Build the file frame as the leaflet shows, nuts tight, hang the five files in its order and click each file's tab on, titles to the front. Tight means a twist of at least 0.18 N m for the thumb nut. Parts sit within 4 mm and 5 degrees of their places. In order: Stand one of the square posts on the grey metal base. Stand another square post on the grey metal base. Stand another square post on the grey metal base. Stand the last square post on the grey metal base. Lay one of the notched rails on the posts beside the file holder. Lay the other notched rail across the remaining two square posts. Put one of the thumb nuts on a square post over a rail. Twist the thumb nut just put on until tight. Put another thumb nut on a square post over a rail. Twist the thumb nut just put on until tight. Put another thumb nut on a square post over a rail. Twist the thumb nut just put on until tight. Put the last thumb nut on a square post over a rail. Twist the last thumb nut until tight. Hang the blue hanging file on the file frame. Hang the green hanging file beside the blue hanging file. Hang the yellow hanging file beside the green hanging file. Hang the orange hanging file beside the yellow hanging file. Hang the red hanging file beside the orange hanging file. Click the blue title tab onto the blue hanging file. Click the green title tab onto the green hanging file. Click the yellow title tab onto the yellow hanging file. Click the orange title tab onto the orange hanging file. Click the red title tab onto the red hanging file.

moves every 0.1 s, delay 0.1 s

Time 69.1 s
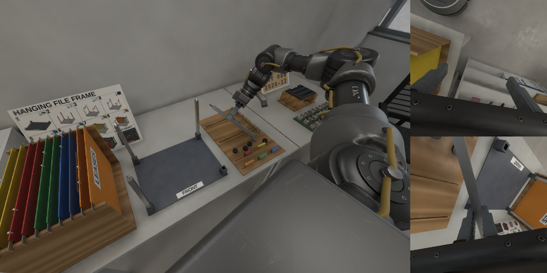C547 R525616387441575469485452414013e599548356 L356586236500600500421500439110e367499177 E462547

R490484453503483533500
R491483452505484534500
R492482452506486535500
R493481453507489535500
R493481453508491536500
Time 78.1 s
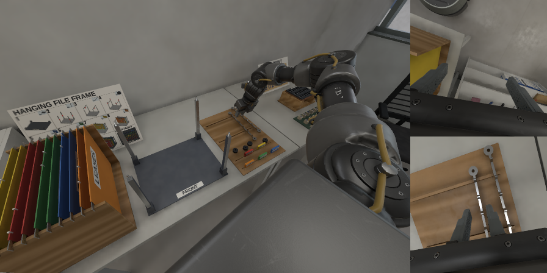C547 R549645427485594530590500544028e591552360 L356585236500600500421500439110e367499177 E462547

R506528487
R502520494
R501514498
R500507500
R500504500
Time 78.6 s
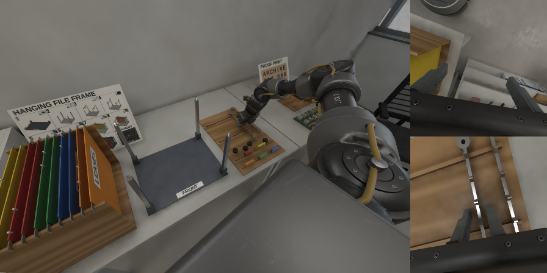C547 R552657423485594530590500544028e592556360 L356585236500600500421500439110e367499177 E462547

hold
hold
hold
R500500500500500500472
hold
hold
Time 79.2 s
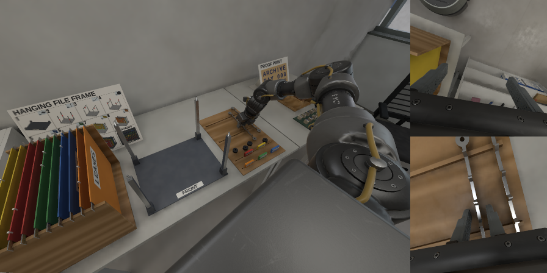C547 R552657423485594530590500544023e592556360 L356585236500600500421500439110e367499177 E462547

hold
hold
hold
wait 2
R499486500
R498471499
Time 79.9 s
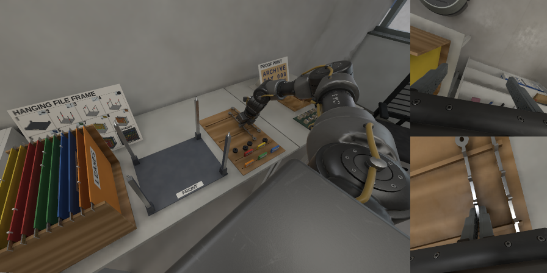C547 R551654423485594530590500544006e592556359 L356585236500600500421500439110e367499177 E462547

R496455495
R493448490
R488445485
R484447481500499500500e511481492
R481450478
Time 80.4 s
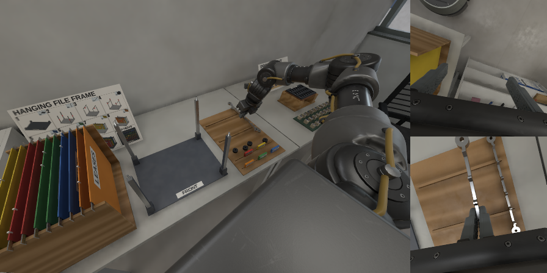C547 R547632417484594531590500545006e600547355 L356585236500600500421500439110e367499177 E462547

R480451476
R480452476500499499500
R480452476500498500500
R479452476499498500500
R478452475e491473502
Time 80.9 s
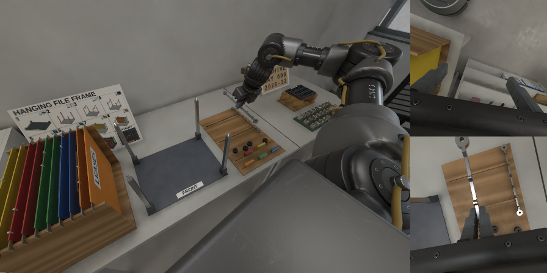C547 R537608406484594531588500547006e600540354 L356585236500600500421500439110e367499177 E462547

R474455473e486463502
R470459472500499500500e483459501
R465465469e477459502
R461472468e471459503
R457481467e465464505
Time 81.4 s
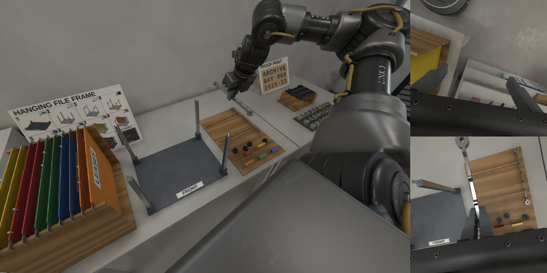C547 R519588390483594531588500548006e591521355 L356586236500600500421500439110e367499177 E462547

R455488468e460470506
R453494468499499500500
R452498468
R452500468
R451499468e445479502
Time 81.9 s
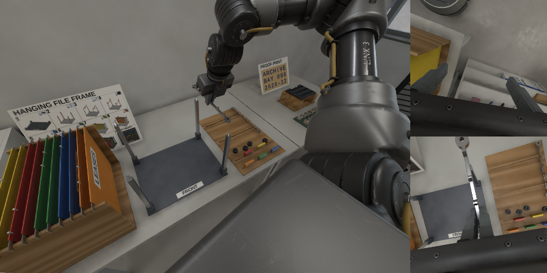C547 R495585374483594530588500548006e568508359 L356585236500600500421500439110e367499177 E462547

R452499469e444480498
R452499468500500500500
R452500468
R451499468
R452500469
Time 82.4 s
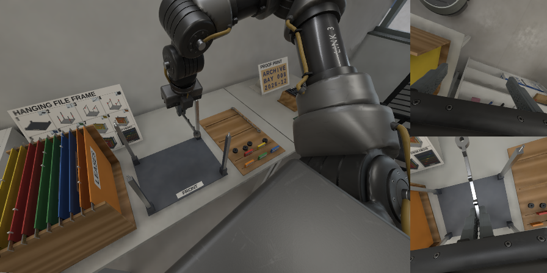C547 R473586359484594530588500548006e538500357 L356586236500600500421500439110e367499177 E462547

R453499469e446491483
R453499469e447492480
R452498469e448493476
R453499469e450490470
R453500469e452491466
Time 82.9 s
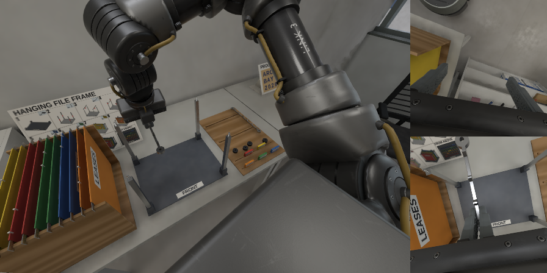C547 R449586344484594530588500548006e511496346 L356586236500600500421500439110e367499177 E462547

R455502471e456497470
R461506474e461506476
R474513483e471510486
R487518492
R497513498
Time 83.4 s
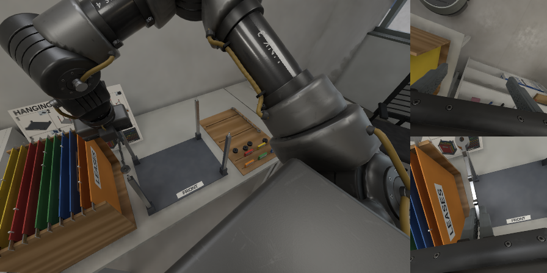C547 R432591333484594530588500548006e494499336 L356586236500600500421500439110e367499177 E462547

R501505500
hold
hold
hold
R500501500
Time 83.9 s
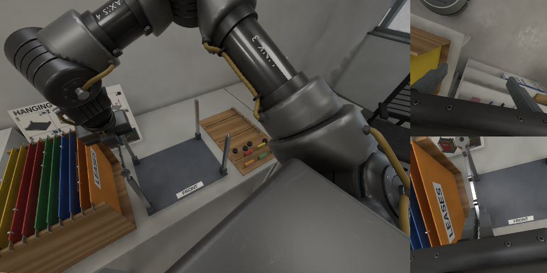C547 R432592333484594530588500548006e493500336 L356586236500600500421500439110e367499177 E462547

R500503500
R500504500
R500504500
R500505500
R501506500
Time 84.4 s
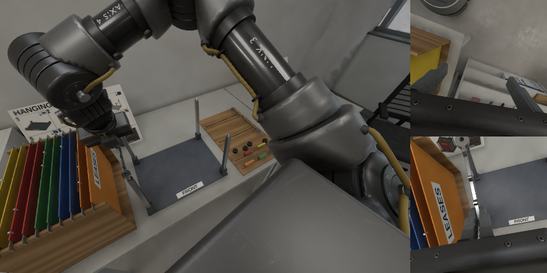C547 R432594333484594530588500548006e492501336 L356586236500600500421500439110e367499177 E462547

R501505500
R500505500
R500505500
R500506499
R500505499
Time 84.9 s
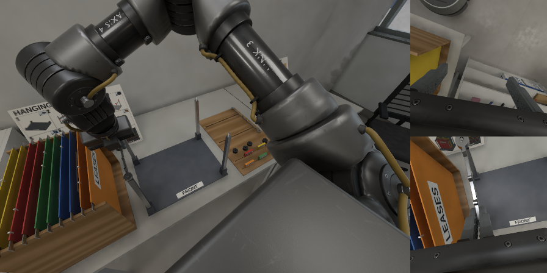C547 R432597333484594530588500548006e491503337 L356586236500600500421500439110e367499177 E462547

R500505500
R501504501
R501502500
R500500500
hold
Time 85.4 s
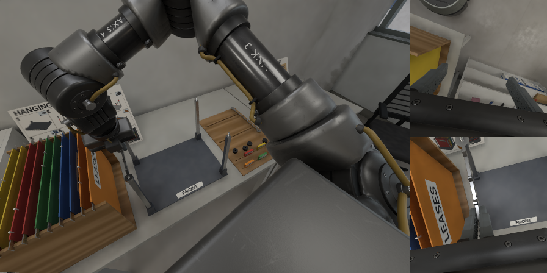C547 R432598333483594530588500548006e491504338 L356586236500600500421500439110e367499177 E462547

hold
hold
hold
hold
R501500501500500500523
hold
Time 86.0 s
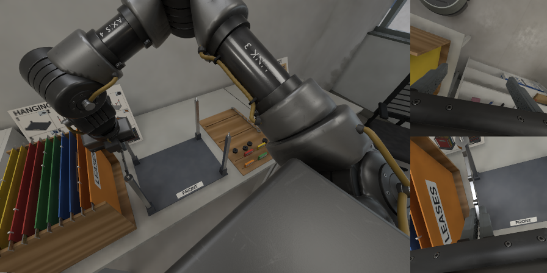C547 R432598333484594530588500548018e491504337 L356586236500600500421500439110e367499177 E462547

hold
hold
hold
hold
R501486500
R504473503
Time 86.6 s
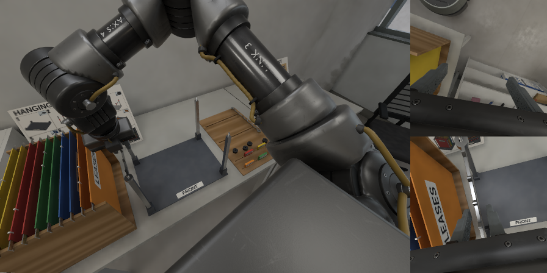C547 R432595333484594530588500548029e492503337 L356586236500600500421500439110e367499177 E462547

R515467512
R528472522
R538483531
R542493536e546494524
R543499537e547498524
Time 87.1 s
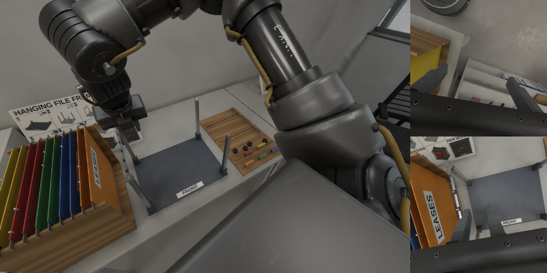C547 R446586344483594530588500548029e509496345 L356586236500600500421500439110e367499177 E462547

R543499536e549500522
R544499535e550503521
R544500535500499500500e550505518
R544499536
R543500536
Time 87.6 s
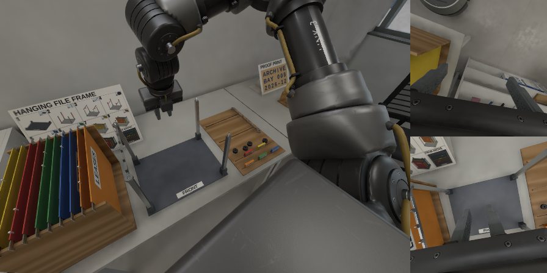C547 R468585363483594529587501549029e535498355 L356586236500600500421500439110e367499177 E462547

R543500536
R543499536
R543499535
R543499536e546511501
R543500536
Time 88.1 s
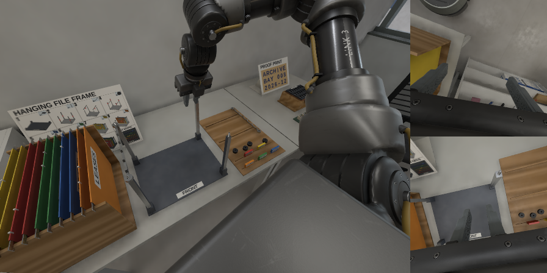C547 R490585381483594529587501549029e560504358 L356586236500600500421500439110e367499177 E462547

R543499536
R543500535
R543501536
R542506536e530516497
R540512537
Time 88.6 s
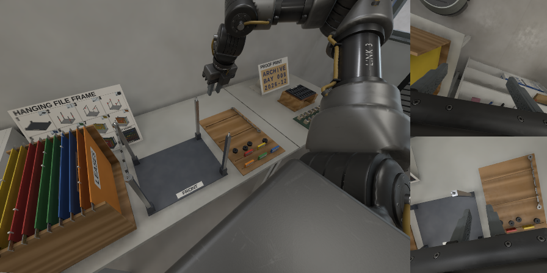C547 R514587401483594529587501549029e580513357 L356586236500600500421500439110e367499177 E462547

R537518536501499500500e522525501
R535523535e518528503
R533530535e514529504
R530533534e509529505
R528538532e506532506
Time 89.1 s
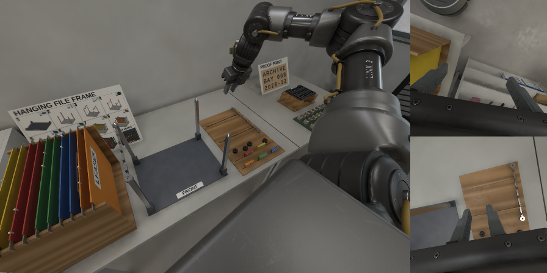C547 R529599417483594529587501550029e588526358 L356586236500600500421500439110e366499177 E462547

R525539531e502529506
R524540530e498527507
R523540530e495524507
R523540530
R523541530
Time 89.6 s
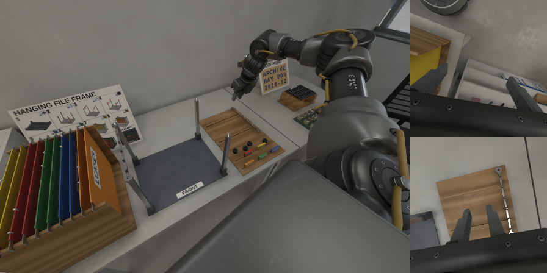C547 R542619432483594529587500550029e587539362 L356586236500600500421500439110e367499177 E462547

R523540530
R523539530
R518532526
R514526520
R507515511
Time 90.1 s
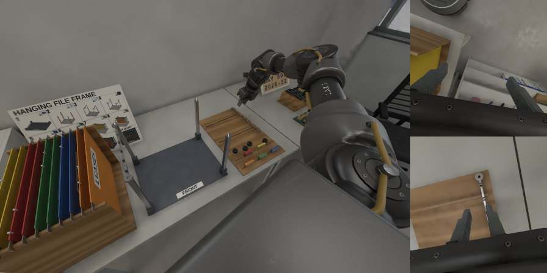C547 R553636445483594529587500550029e577550366 L356586236500600500421500439110e367499177 E462547

hold
hold
hold
R499499500500499500500
R499500500
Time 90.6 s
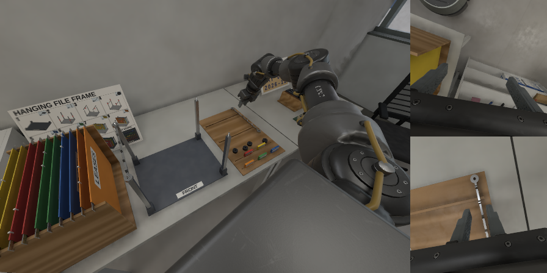C547 R554638446482594530586500551029e576551367 L356586236500600500421500439110e367499177 E462547

hold
R501505497
R505512492
R509523485
R513531479
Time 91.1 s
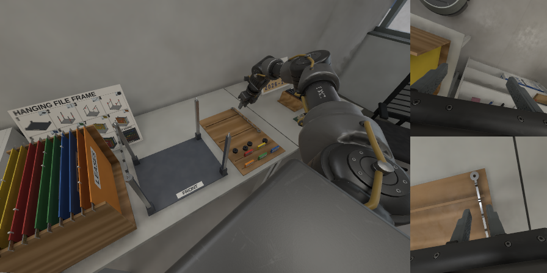C547 R556643443483594530586500551029e580553366 L356586236500600500421500439110e367499177 E462547

R512533480
R509530485500501500500
R505524491
R501517496
R500511499
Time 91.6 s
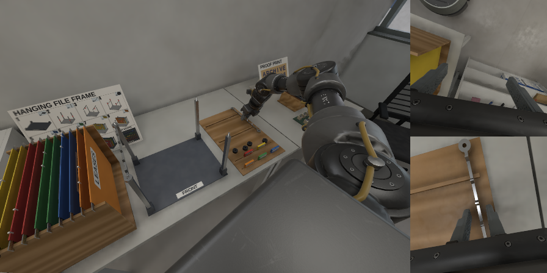C547 R559656437483594530587500550029e585559363 L356586236500600500421500439110e367499177 E462547

hold
R500502500
hold
R500500500500500500472
hold
hold
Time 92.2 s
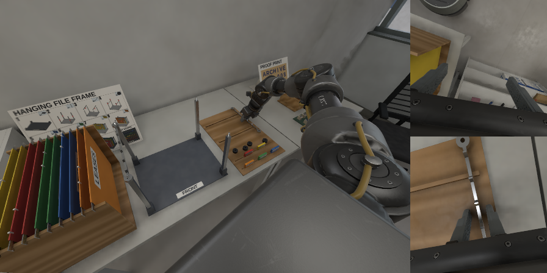C547 R559658437483594530587500550024e584560363 L356586236500600500421500439110e367499177 E462547

hold
hold
hold
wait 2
R500486500
R499471498
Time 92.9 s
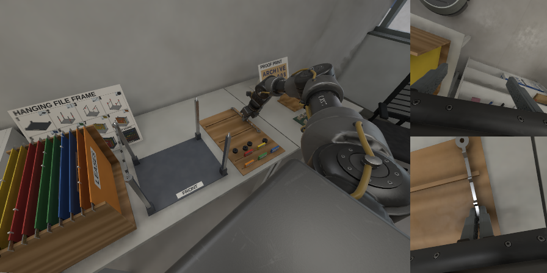C547 R559656437483594530587500550006e585559363 L356586236500600500421500439110e367499177 E462547

R495457494
R490450488
R484448481
R480452475
R478456472
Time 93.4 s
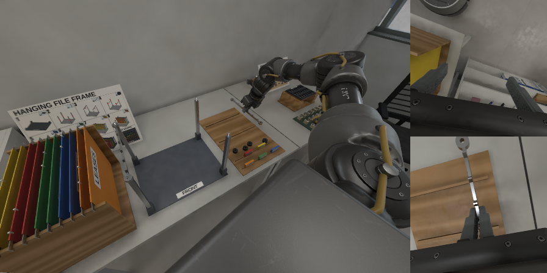C547 R554633430483594530587500550006e595548358 L356586236500600500421500439110e367499177 E462547

R476457471
R475457470
R475457470499501500500
R475457470
R475457470
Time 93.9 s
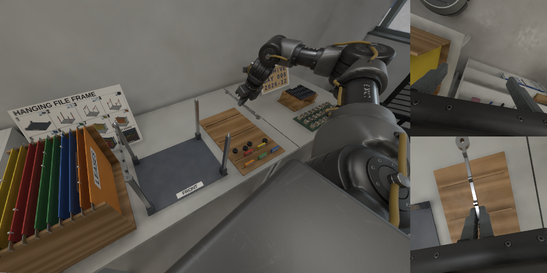C547 R542612415483594530587500549006e599541355 L356586236500600500421500439110e367499177 E462547

R475457470e496481500
R475458469e492471500
R473461468e488465500
R470464465e485461499
R468472462500501500500e482463499
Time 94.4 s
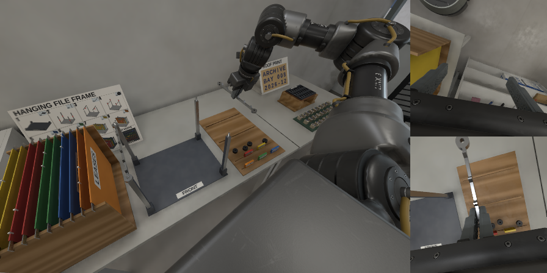C547 R528592399483594530587500549006e595527355 L356586236500600500421500439110e367499177 E462547

R465479460e478467501
R462487459e472468502
R461494459e467469503
R463501460e465472503
R468507464
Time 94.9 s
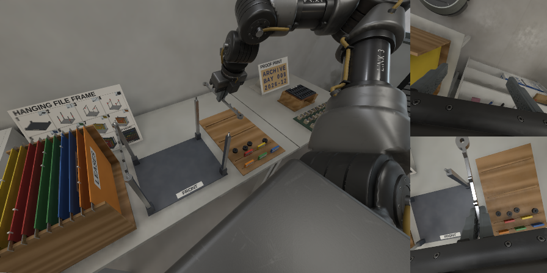C547 R510586380484594531588499548006e581511356 L356586236500600500421500439110e367499177 E462547

R478514475
R489518487
R496514496
hold
hold
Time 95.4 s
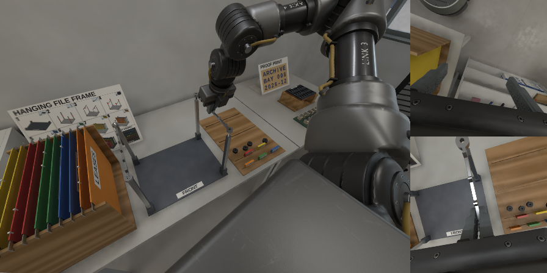C547 R504592373483594530588500548006e573511358 L356586236500600500421500439110e367499177 E462547

hold
hold
hold
R501501500
R501503500
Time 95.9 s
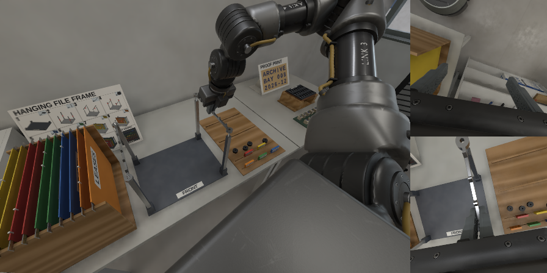C547 R504592373483594530588500548006e573511358 L356586236500600500421500439110e367499177 E462547

R500504500
R500505500
R500505500
R500505499
R500505499
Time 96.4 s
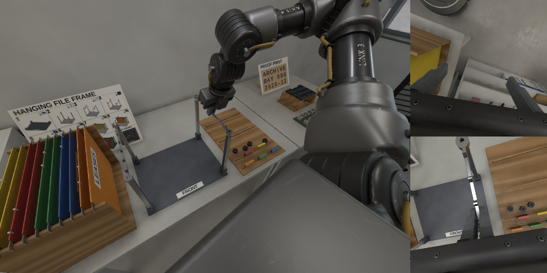C547 R504595373483594530588500548006e573512359 L356586236500600500421500439110e367499177 E462547

R500506500
R500506500
R500505500
R500505500
R501505500
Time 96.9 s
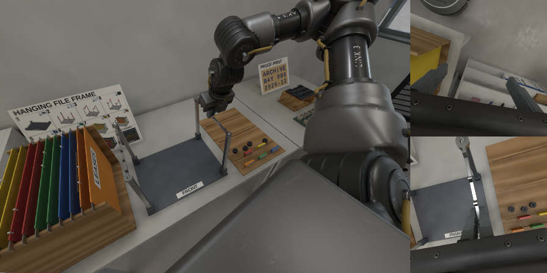C547 R504598373483594530588500548006e572514360 L356586236500600500421500439110e367499177 E462547

R501504499
hold
R500500500
hold
hold
